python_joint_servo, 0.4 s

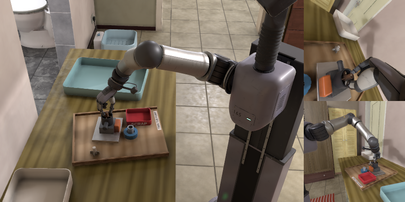R joints 118 20 -64 112 -66 65 55, 314 -504 110, 0 1 -100, 96 -29 0, 9, tips 13 23 104, 13 52 106, 5 37 63, -9 34 56. Torso joints 831. Base. Camera 1028 412 1070, -58 -54 -62, -69 73 1
arm.servo_j([2.064, 0.341, -1.114, 1.953, -1.152, 1.129, 0.956])
arm.gripper.move(0.009)
arm.move_thumb(0.013, 0.023, 0.104)
arm.move_index(0.013, 0.052, 0.106)
arm.move_middle(0.005, 0.037, 0.063)
arm.move_ring(-0.009, 0.034, 0.056)
torso.move(0.831)
base.move(0.000, 0.000, 0.000)

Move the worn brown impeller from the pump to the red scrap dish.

arm.servo_j([2.061, 0.344, -1.109, 1.952, -1.148, 1.128, 0.952])
arm.gripper.move(0.001)
arm.move_thumb(0.013, 0.030, 0.104)
arm.move_index(0.013, 0.050, 0.105)
arm.move_middle(0.004, 0.037, 0.062)
